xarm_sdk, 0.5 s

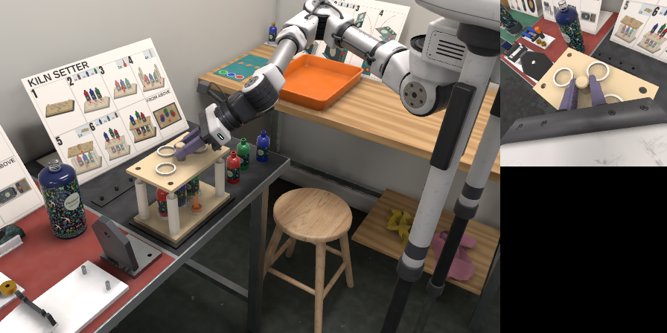R 594 448 985, 48 65 -59, 80 -60 0, 22. Camera -136 999 1564, 56 -60 -57, -72 -69 3
arm.set_servo_cartesian([594.3, 447.7, 984.8, -179.9, -53.9, 53.3])
arm.set_gripper_position(167)

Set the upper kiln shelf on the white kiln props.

arm.set_servo_cartesian([592.2, 448.0, 975.9, -179.9, -53.9, 52.8])
arm.set_gripper_position(1)
